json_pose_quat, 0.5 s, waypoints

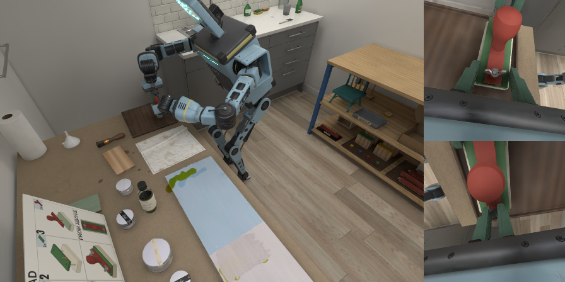R 513 -82 61, 0 0 -100, 100 0 0, 12. L 522 24 45, -7 -76 -64, -100 9 0, 51. Base. Camera 833 1173 845, -35 -65 -68, -86 51 -4
{"right": {"position": [0.513, -0.082, 0.061], "rotation": [0.001, 0.706, 0.708, -0.002], "gripper": 0.012}, "left": {"position": [0.522, 0.024, 0.045], "rotation": [0.313, 0.613, -0.667, 0.285], "gripper": 0.051}, "base": [0.000, 0.000, 0.000]}

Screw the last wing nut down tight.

{"right": {"rotation": [0.002, 0.963, 0.269, 0.000], "gripper": 0.000}, "left": {"rotation": [0.312, 0.613, -0.667, 0.285], "gripper": 0.041}}
